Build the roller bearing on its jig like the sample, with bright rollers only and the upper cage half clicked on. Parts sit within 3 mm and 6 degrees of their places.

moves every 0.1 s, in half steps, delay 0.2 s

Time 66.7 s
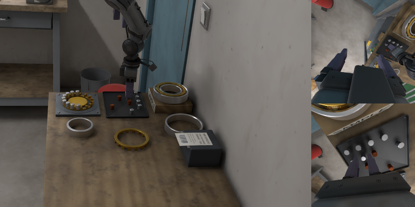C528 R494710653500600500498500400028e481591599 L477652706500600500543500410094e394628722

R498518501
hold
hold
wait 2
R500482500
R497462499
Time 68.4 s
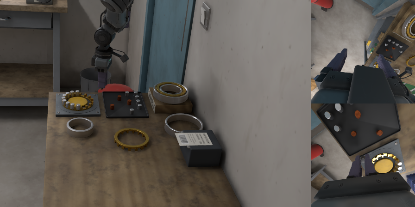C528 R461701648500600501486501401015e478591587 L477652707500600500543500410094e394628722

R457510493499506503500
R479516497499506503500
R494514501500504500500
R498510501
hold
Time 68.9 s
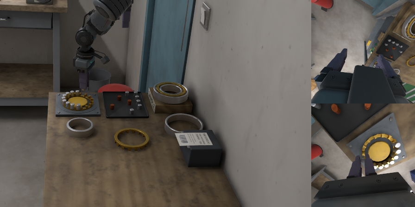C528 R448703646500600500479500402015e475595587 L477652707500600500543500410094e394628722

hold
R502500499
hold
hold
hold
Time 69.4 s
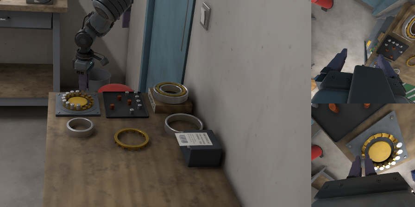C528 R448704646500600500479500402015e475595587 L477652706500600500543500410094e394628722

R498508501
R498516501
R497518499
R500518500
R500516500
R500510500
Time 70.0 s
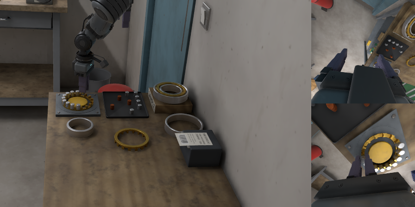C528 R448707646500600500479500402015e474597587 L477652707500600500543500410094e394628722

R500504500
hold
hold
R500500500500500500513
hold
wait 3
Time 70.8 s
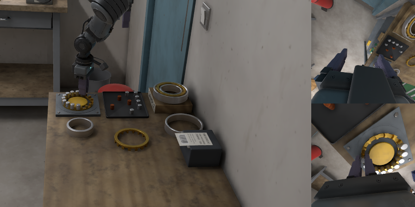C528 R448709646500600500479500402015e474598588 L477652706500600500543500410094e394628722

hold
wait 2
R502482499500502500500
R507464501e510480498
R536470512500506500500e514478507
R566488524500510500500e515482513
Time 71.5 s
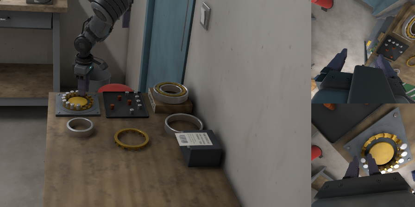C528 R447708646500600500479500402028e474597587 L477652707500600500543500410094e394628722

R580498529500512500500
R582502530500512500500
R582504528500510500500
R582504528500510500500
R583504527500512500500
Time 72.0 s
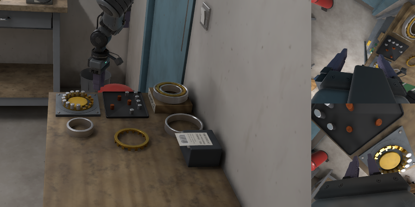C528 R467704653500600500469500405028e478593592 L477652706500600500543500410094e394628722

R582504528500512500500
R574508525499510498500
R561512522499510498500
R540516514500510500500
R519518507500510500500
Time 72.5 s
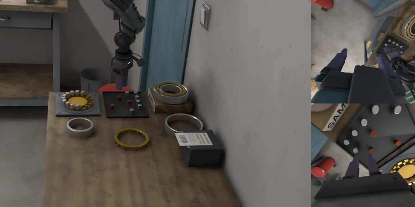C528 R487706660500600500460500408028e480593600 L477652706500600500543500410094e394628722

R505516502
R502512499
hold
hold
hold
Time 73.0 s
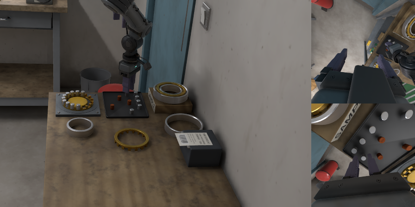C528 R492710662500600500454500411028e479595604 L477652707500600500543500410094e394628722

hold
hold
R498512501502500499485e501500506
R498522501
R500516500
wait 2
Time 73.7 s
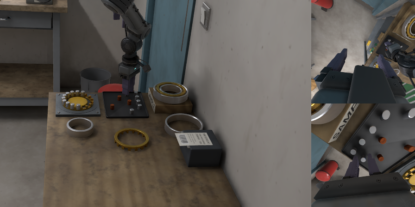C528 R492713662500600501455501411020e479596606 L477652706500600500543500410094e394628722

hold
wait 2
R500482500
R496462497
R481448491500504500500
R458448482498506501500
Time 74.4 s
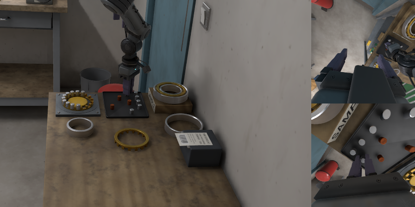C528 R492712661500600501455501411015e479595605 L477652707500600500543500410094e394628722

R438464472498506501500
R427482468500506500500
R421494464501506502500
R421498464501504502500
R422502466500504500500
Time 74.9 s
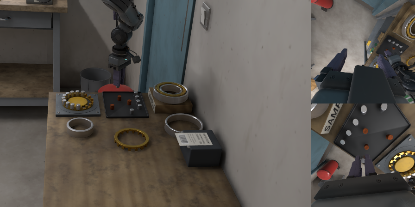C528 R477701655500600500450500413015e478591591 L477652706500600500543500410094e394628722

R423502468500506500500e487506473
R427502468500506500500e489504476
R439504473500506500500
R460510481499506503500
R481516491
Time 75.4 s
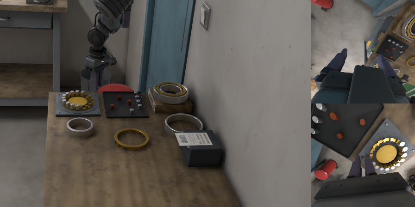C528 R458701647501600501446501416015e475593584 L477652707500600500543500410094e394628722

R495514498500502500500
R497510499
hold
hold
hold
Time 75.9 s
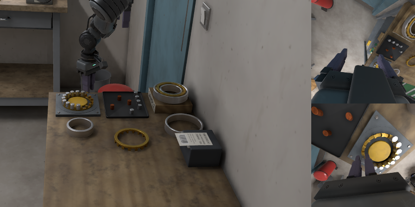C528 R453704644500600500443500418015e473595582 L477652706500600500543500410094e394628722

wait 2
R499508503
R499516503
R498520501
R499520498
R500516500
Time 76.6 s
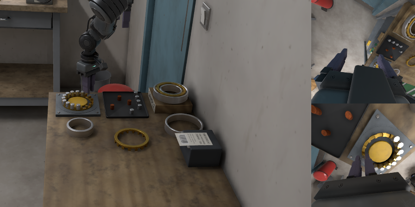C528 R453706644500600500443500418015e473596583 L477652707500600500543500410094e394628722

R499510503
hold
R500500500
hold
hold
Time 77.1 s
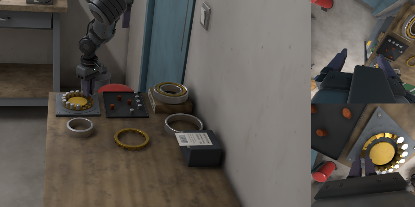C528 R452709644500600500443500418015e472598584 L477652706500600500543500410094e394628722

R500500500500500500513
hold
hold
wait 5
R500482500500502500500
R504460500
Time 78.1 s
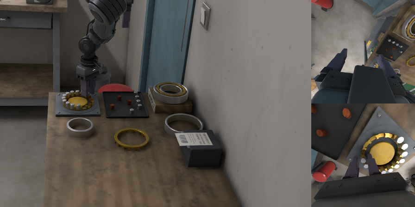C528 R452709644500600500443500418028e472598584 L477652706500600500543500410094e394628722

R529448500500506500500
R555448499500508500500
R577464499500508500500
R589482501500510500500
R594494502500510500500e515478508
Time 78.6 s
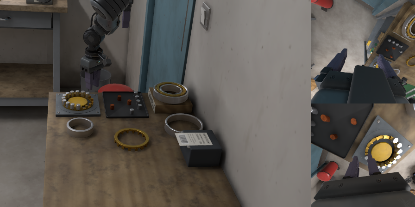C528 R461698644500600501439501420028e475590580 L477652706500600500543500410094e394628722

R594498502500510500500
R594500502500510500500
R593504501500510500500
R591512502500508500500
R587524501499508498500
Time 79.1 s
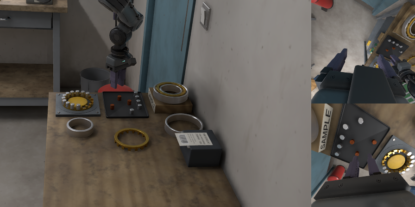C528 R484697644500600500433500426028e478587582 L477652706500600500543500410094e394628722

R564538501499510498500
R540548501500510500500
R520544500500510500500
R506532499499508498500
R500520500
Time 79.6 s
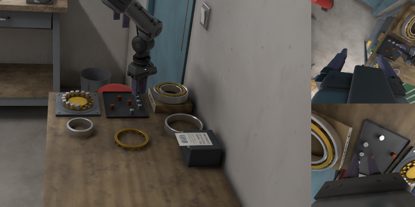C528 R504705645499600500426500432028e479590591 L477652706500600500543500410094e394628722

R500512500500502500500
hold
hold
hold
hold
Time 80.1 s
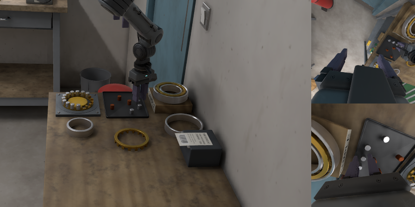C528 R504710645500600500424500435028e478593594 L477652707500600500543500410094e394628722

hold
R500512500500500500485
R500522500
R497516499
hold
R502500499
hold
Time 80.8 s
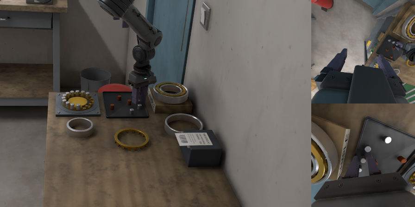C528 R504713645500600500424500435021e478595595 L477652707500600500543500410094e394628722

hold
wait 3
R499500503
hold
hold
hold
